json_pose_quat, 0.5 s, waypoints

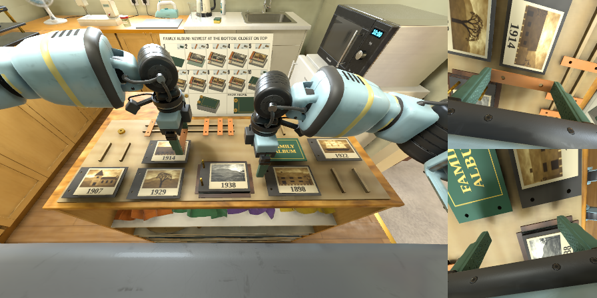R 446 -101 61, -2 -3 -100, -100 -1 2, 106. L 498 132 92, 1 -1 -100, 100 1 1, 95. Base. Head 0 52. Camera 184 0 436, 62 0 -79, 0 -100 0
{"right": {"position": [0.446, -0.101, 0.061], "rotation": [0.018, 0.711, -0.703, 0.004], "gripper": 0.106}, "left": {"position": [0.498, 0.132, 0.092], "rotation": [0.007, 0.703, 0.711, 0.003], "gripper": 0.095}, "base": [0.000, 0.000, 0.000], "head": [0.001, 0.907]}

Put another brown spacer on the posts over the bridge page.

{"right": {"position": [0.487, -0.248, 0.061], "rotation": [0.016, 0.711, -0.703, 0.002]}, "left": {"position": [0.401, 0.066, 0.093], "rotation": [0.003, 0.705, 0.709, 0.004], "gripper": 0.090}, "head": [-0.001, 0.905]}
